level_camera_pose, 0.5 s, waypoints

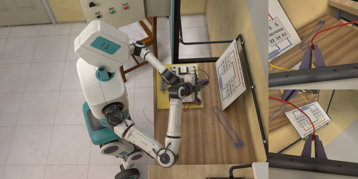R 235 1302 834, 62 56 54, 4 -72 70, 10. L 223 1575 870, 68 62 -40, -52 2 -85, 11. Base. Camera 1708, -9 84 53, 99 11 0
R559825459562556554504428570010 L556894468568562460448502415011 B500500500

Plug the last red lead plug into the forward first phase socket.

R562845469539559571556424532000 L559882498571568481475499403000
